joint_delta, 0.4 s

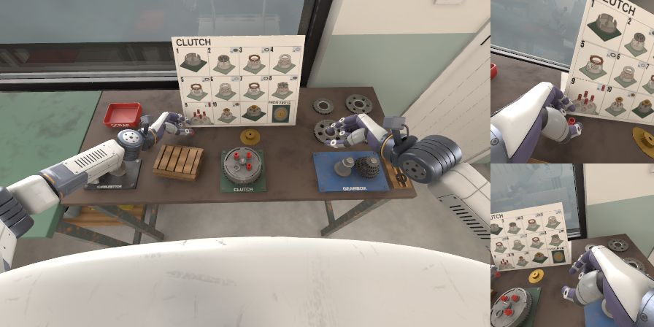R joints -17 56 -1 130 42 -41 71, 454 -239 202, 22 67 -71, 95 -31 0, 14, tips 15 26 124, 15 68 126, 6 43 74, -10 40 66, -21 39 59. L joints 35 45 -67 75 128 -3 -5, 619 191 45, 21 -79 -57, -97 -25 0, 13, tips 15 -27 124, 15 -67 125, 6 -43 74, -10 -40 66, -22 -39 60. Torso joints 849. Base. Head -1 62. Camera 115 -2 691, 47 -1 -88, -2 -100 0

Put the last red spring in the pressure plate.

R500500500500500500500499t500500500i500500500m500500500r500500500l500500500 L483489526487493489488501t500500500i500500500m500500500r500500500l500500500
